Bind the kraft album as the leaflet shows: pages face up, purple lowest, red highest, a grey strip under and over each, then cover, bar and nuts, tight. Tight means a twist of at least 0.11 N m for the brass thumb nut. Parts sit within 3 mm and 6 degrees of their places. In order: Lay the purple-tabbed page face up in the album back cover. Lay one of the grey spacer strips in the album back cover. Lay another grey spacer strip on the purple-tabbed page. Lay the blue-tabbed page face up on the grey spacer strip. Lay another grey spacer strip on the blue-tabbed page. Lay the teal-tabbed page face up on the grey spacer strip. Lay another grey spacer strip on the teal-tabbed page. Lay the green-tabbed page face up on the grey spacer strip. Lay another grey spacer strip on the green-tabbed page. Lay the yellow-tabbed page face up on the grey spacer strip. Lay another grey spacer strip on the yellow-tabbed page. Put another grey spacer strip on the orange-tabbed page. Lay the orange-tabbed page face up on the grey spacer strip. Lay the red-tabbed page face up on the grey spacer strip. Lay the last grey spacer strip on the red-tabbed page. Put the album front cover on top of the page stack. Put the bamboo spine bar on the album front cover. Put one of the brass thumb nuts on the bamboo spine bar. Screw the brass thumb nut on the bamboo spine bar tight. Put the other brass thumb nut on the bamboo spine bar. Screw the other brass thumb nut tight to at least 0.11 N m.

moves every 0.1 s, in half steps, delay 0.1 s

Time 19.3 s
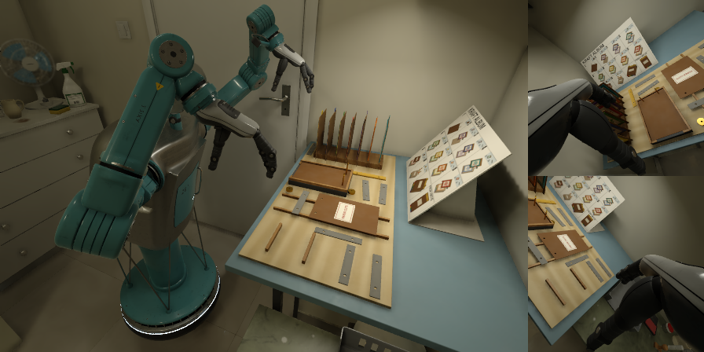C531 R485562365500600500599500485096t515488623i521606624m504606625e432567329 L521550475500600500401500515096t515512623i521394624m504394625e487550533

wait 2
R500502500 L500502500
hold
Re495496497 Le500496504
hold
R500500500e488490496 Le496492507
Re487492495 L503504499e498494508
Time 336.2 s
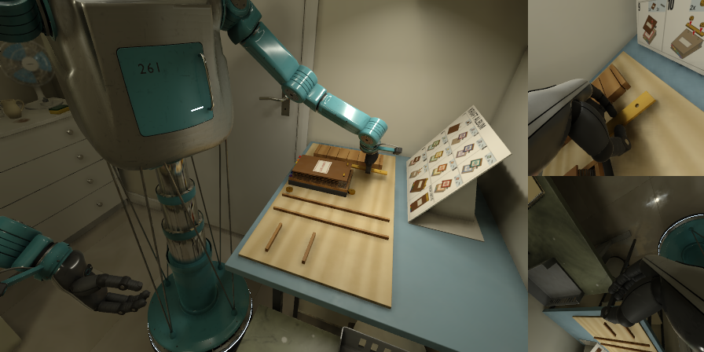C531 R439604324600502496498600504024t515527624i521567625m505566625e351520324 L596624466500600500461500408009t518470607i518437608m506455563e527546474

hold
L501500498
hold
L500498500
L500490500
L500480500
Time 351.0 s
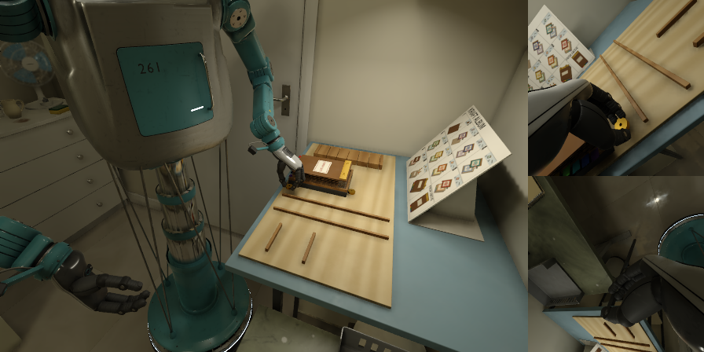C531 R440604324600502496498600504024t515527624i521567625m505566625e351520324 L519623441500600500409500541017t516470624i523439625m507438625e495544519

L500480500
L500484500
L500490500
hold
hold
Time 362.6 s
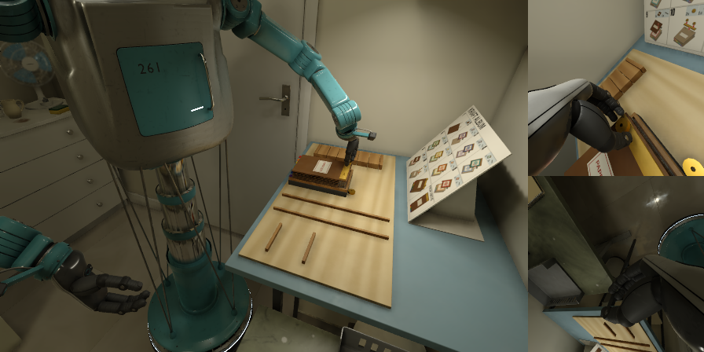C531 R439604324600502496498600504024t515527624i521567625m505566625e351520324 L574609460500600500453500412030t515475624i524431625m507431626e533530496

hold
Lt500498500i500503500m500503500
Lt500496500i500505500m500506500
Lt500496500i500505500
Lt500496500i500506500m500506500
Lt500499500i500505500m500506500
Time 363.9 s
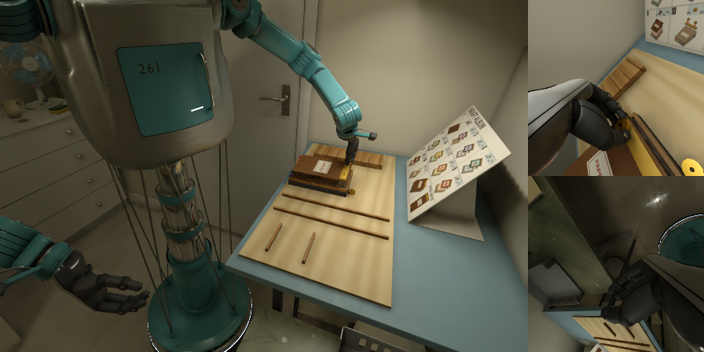C531 R440604324600502496498600504024t515527624i521567625m505566625e351520324 L574610459500600500453500412018t515471624i524438625m507438625e533531496

L500500500500514500500t501493498
L500500500500526500500i500504499
L500500500500540500500
L500500500500558500500t500492498
L500500500500572500500
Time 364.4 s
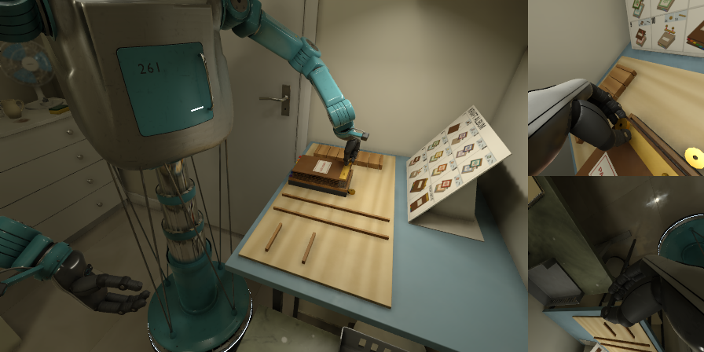C531 R439604324600502496498600504024t515527624i521567625m505566625e351520324 L574610459500600500434500425018t516471624i524438626m507438625e533528499

L501500498500582500500
L500500500500590500500
L500500500500596500500t500491498i499505499
L500500500500596500500t500490498m499505499
L500500500499596502500i499505498
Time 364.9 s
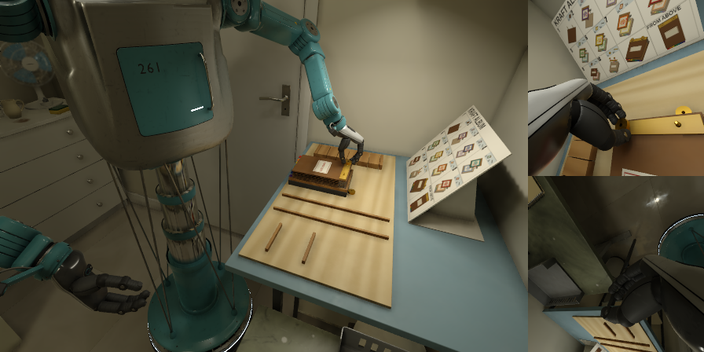C531 R439604324600502496498600504024t515527624i521567625m505566625e351520324 L574610459500600501400500502018t516471624i524438626m506438625e532512511

L500500500497596501500
L500500500497596501500m500504498
L501500498499596502500
L500500500500596500500
L498500499500596500500
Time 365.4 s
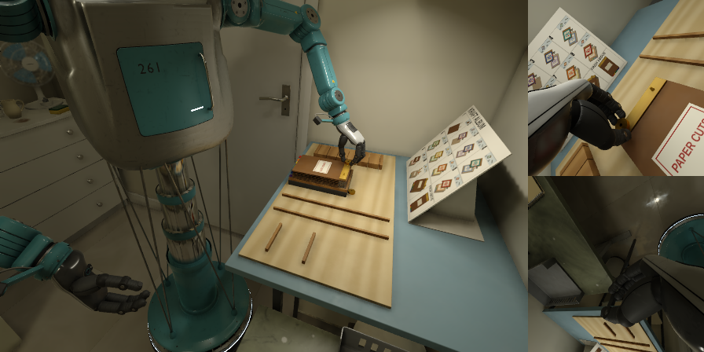C531 R439604324600502496498600504024t515527624i521567625m505566625e351520324 L574610459500600501431500572017t516471624i524438625m506439625e532505513

L498500499499596502500
L500500500499596502500
L499500502499596502500
L500500500500596500500t499491498
L498500499502596501500
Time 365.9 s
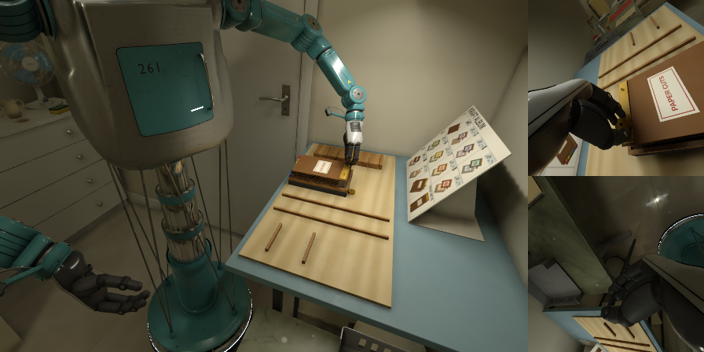C531 R439604324600502496498600504024t515527624i521567625m505566625e351520324 L574610460501600500510500599017t516470624i524438625m506439625e534512509

L498500499502594501500
L500500500501588503500
L500500500501578503500
L498500499502564501500
L498500499500552500500
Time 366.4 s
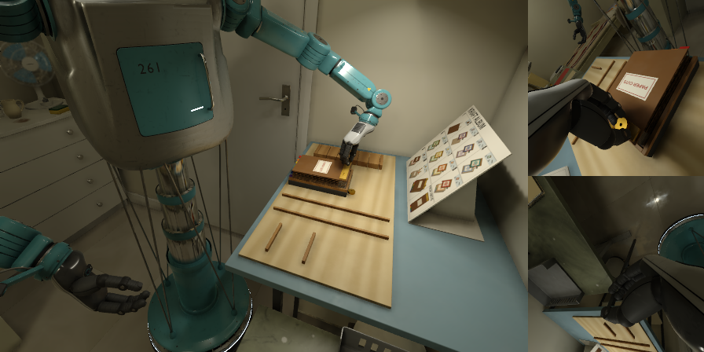C531 R440604323600502496498600504024t515527624i521567625m505566625e351520324 L574610460500600500580500560017t516470624i524438625m506438625e539525488

L498500499500536500500
L500500500502522501500
hold
L498500499500502500500
hold
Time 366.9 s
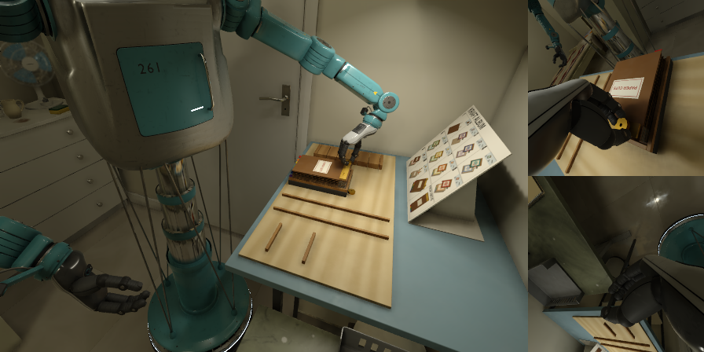C531 R440604324600502496498600504024t515527624i521567625m505566625e351520324 L574610460500600500590500544017t516471625i524438625m506439625e540526482

L500500500t499490497m500503499
hold
hold
hold
L500500500500492500500t500495499i499503500m500502500
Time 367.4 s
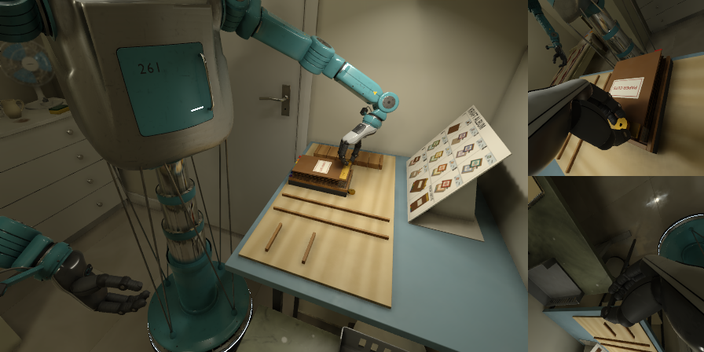C531 R440604324600502496498600504024t515527624i521567625m505566625e351520324 L574610460500600500590500544017t515470624i524438625m506438625e540526482

L500500500500482500500t500500501i500501500m500501500
L498500499500464500500t500501500i500499500m500499500
L500502500500448500500t500501499i500498499m500498499
L500502500500426500500t500501499i500497499m500497499
L500500500498410499500t500502500i500497500m500497500
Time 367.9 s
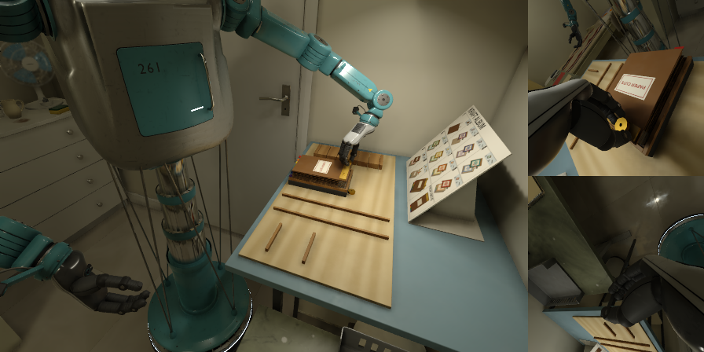C531 R440604324600502496498600504024t515527624i521567625m505566625e351520324 L574610460500600500573500569021t515473624i524436625m506436625e539524489

L500498500498396499500t500504500i500495500m500495500
L501498498498388499500t500503500
L499498497498384499500i500497500
L501498498498384499500
L500498500498384499500
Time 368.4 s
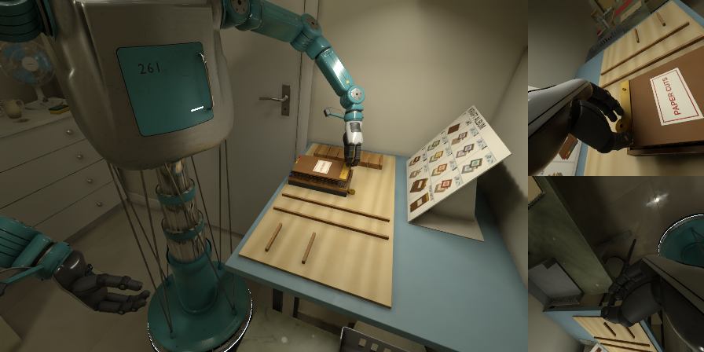C531 R440604324600502496498600504024t515527624i521567625m505566625e351520324 L574610459500600500475500597030t515476624i524431625m506431625e533508511

L500500500498384499500
L500500500500384500500
L500502500500384500500
L499502502500384500500
L500502500500384500500e505548478
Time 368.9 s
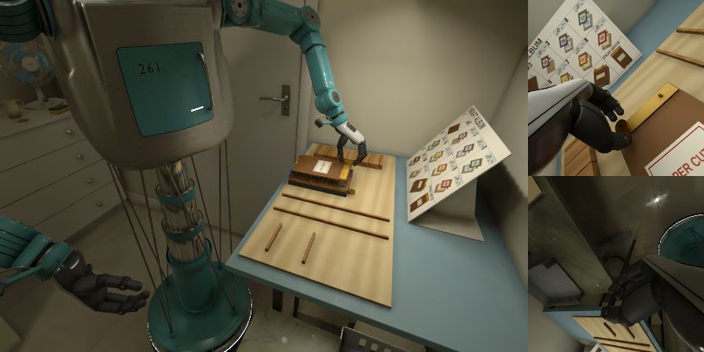C531 R439604324600502496498600504024t515527624i521567625m505566625e351520324 L574610459500600500404500527030t515476624i524431625m506431625e532508512

L503500499500384500500
L502500496502386501500
L500500500502392501500
L501500498503400499500
L501500498501416498500
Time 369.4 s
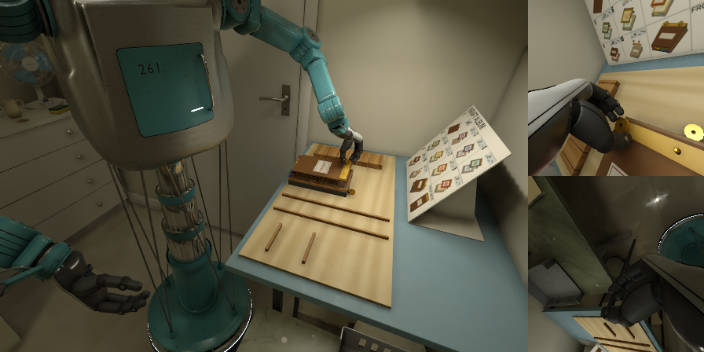C531 R439604324600502496498600504024t515527624i521567625m505566625e351520324 L574610460500600500424500435030t515476624i524431625m506431625e533524502

L500500496500434500500
L501500498500454500500
L501500498502472501500
hold
L501502498501496498500
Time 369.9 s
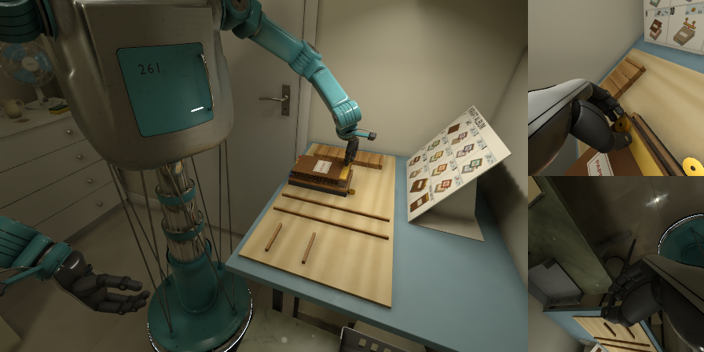C531 R439604324600502496498600504024t515527624i521567625m505566625e351520324 L574610460499600500453500412030t515476624i524431625m506431625e533530496

hold
L500500500500500500500
hold
hold
Lt500495500i500503500m500504500
hold
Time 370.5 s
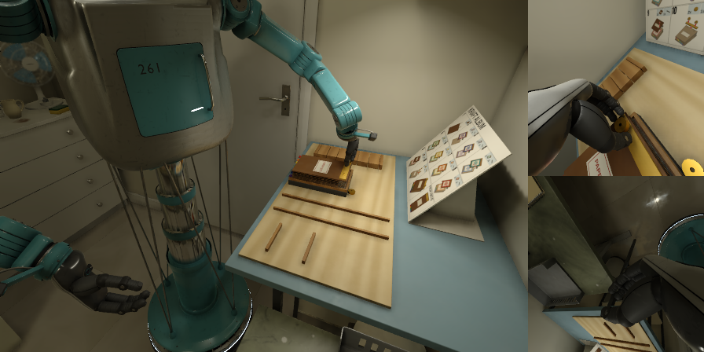C531 R440604324600502496498600504024t515527624i521567625m505566625e351520324 L574610459500600500454500411030t515476624i524431625m506431625e533531496

Lt500495500i500504500m500504500
Lt500496500i500504500m500505500
Lt500497500
Lt500501500i500504500m500499500
L500500500
Lt500498499i500499500m500502499
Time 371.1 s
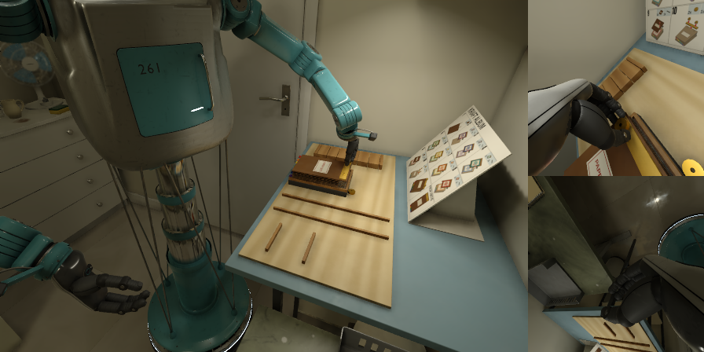C531 R440604324600502496498600504024t515527624i521567625m505566625e351520324 L574610460500600500454500411020t515472624i524437625m506435625e533531496

Lt501494499i499501500m500505499
Lm500504499
L500500500500504500500i499502499
L500500500500510500500t500495499m500503499
L500500500500520500500t500494499i500503499m500504499
L500500500500532500500t500493498
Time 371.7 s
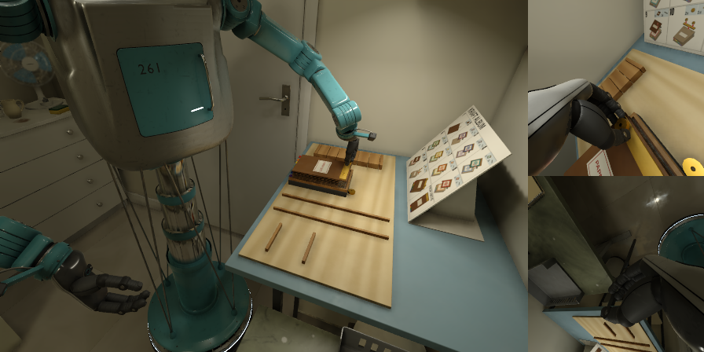C531 R440604324600502496498600504024t515527624i521567625m505566625e351520324 L574610460500600500449500414018t515470624i523437625m506437625e533530497

L500500500500548500500
L500500500500564500500
L500500500498578499500m500504498
L500500500498588499500
L500500500500594500500t500492498
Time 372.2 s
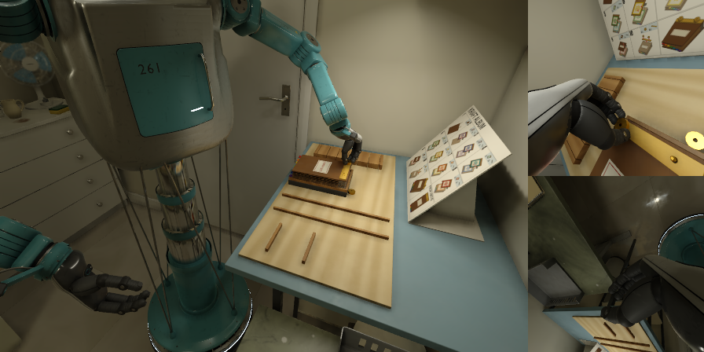C531 R439604324600502496498600504024t515527624i521567625m505566625e351520324 L574610460500600500416500445017t515470624i524437625m506437625e533523504

L500500500500596500500t500491498i499503499m500505499
L500500500499596502500m500505498
L500500500499596502500
L503500499500596500500
L501500498500596500500
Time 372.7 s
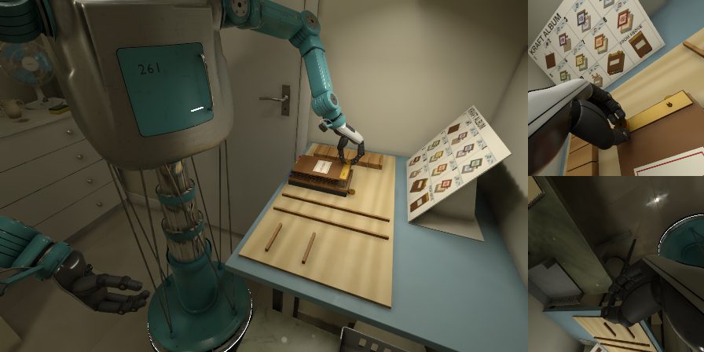C531 R439604324600502496498600504024t515527624i521567625m505566625e351520324 L573610460500600500404500528017t515470624i523438625m506437625e532508512

L501498498497596501500
L500500500499596502500
L500500500499596502500t499490497
L500500500500596500500
L500500500500596500500
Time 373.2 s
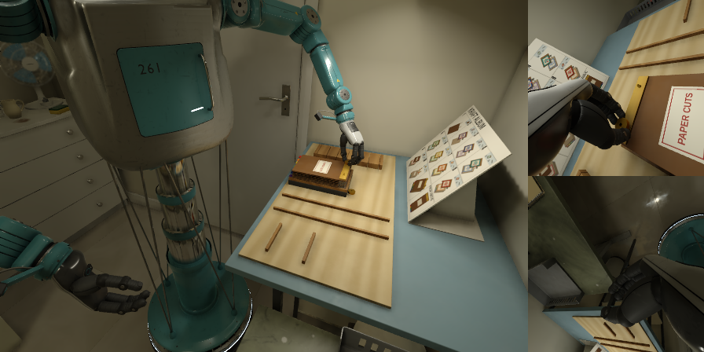C531 R440604324600502496498600504024t515527624i521567625m505566625e351520324 L573610460500600500467500595017t516469624i523437625m506437625e533508512

L500500500499596502500
L500500500501596503500
L500500500502596501500
L498500499500592500500
L498500499499584502500
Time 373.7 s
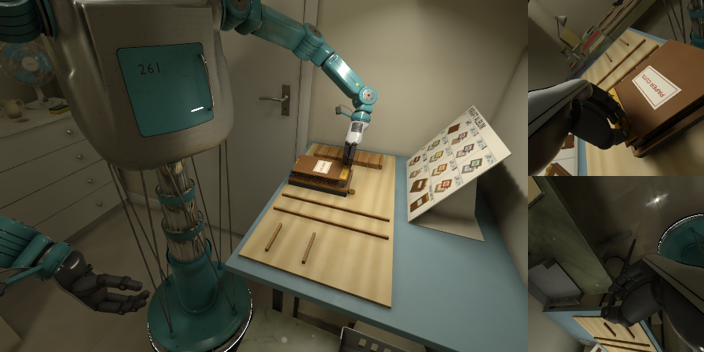C531 R440604324600502496498600504024t515527624i521567625m505566625e351520324 L574610460501600500544500590017t515469624i524437625m506437625e536519502

L499500497502572501500
L499500497502558501500
L499500497502542501500
L499500497500526500500
L499500497500514500500
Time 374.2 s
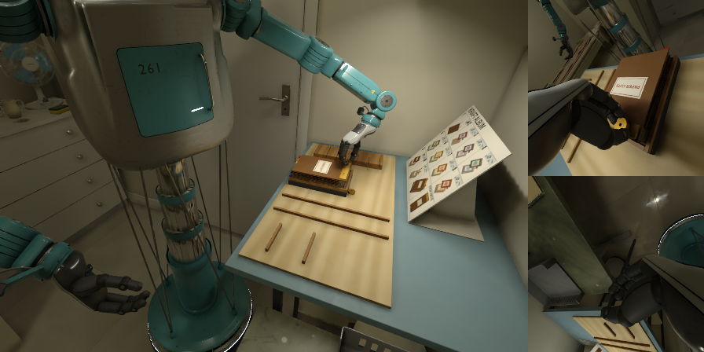C531 R440604324600502496498600504024t515527624i521567625m505566625e351520324 L574610460500600500587500550017t515469624i524437625m506437625e539526485

hold
hold
L498500499500500500500
Lt498491497
Lt499493499i500502500m500504499
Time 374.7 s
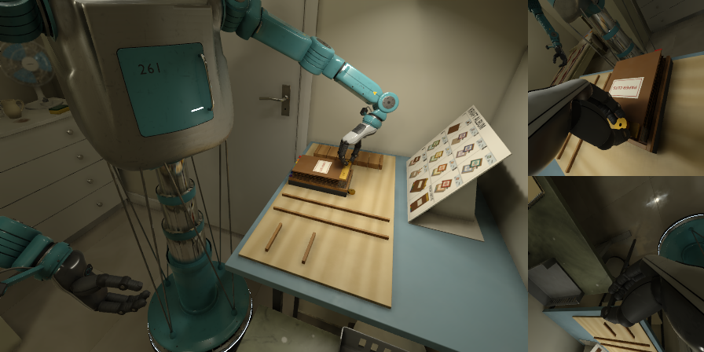C531 R440604324600502496498600504024t515527624i521567625m505566625e351520324 L574610460500600500590500544017t515469624i523437625m506437625e540526483

L500500500500492500500t500498500i500501500m500501500
L500500500500482500500t501500500i500499500m500499500
L500500500500466500500t501501500i500498500m500498500
L500500500500448500500t500501500i500497500m500498500
L500500500500426500500t500502500i500497500m500497500
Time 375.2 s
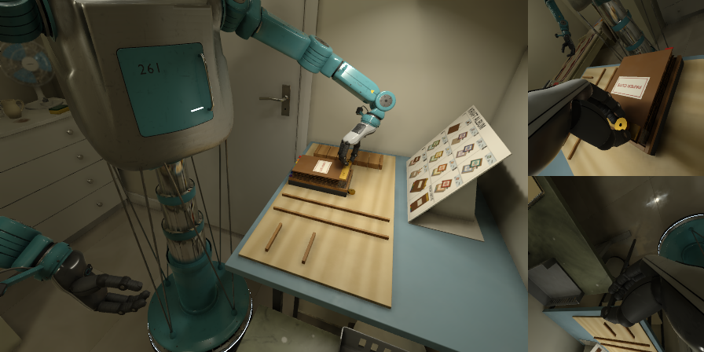C531 R440604324600502496498600504024t515527624i521567625m505566625e351520324 L574610460500600500577500564021t514472625i524435625m506435625e538525490

L500500500500408500500t500503500i500497500m500497500
L500498500498396499500t501503499
L500498500498388499500m500498500
L500498500498384499500t500501500i500499500
L501498498498384499500i500499500
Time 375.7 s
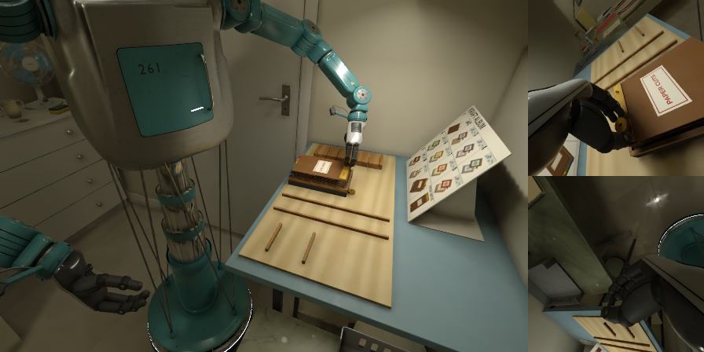C531 R440604324600502496498600504024t515527624i521567625m505566625e351520324 L573610460500600500506500600028t515475624i524433625m506432625e534515507

L500500500500392500500i500499500m500499500
L500500500500398500500i500499500
L504498497498398499500
L503500499500392500500
L500502500501386498500
